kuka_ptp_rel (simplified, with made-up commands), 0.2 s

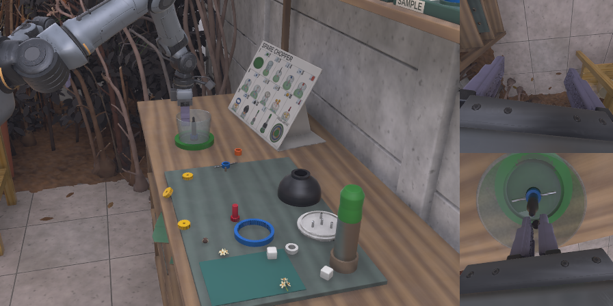R joints -44 134 2 93 -38 28 28, 463 -523 79, 0 1 -100, -99 -14 0, 13. L joints 63 -20 -10 41 -1 -106 23, 666 -11 140, 0 0 -100, 0 100 0, 94. Torso joints 732. Base. Camera -1049 -714 716, 89 2 -45, 3 -100 0

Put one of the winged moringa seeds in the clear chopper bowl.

R: PTP_REL {A1 -4.82, A2 -0.52, A3 1.49, A4 -1.53, A5 2.19, A6 -1.87, A7 0.44}
R: GRIP(10.0)
L: PTP_REL {A1 0.04, A2 -0.02, A3 0.02, A4 -0.09, A5 0.01, A6 0.06, A7 0.00}
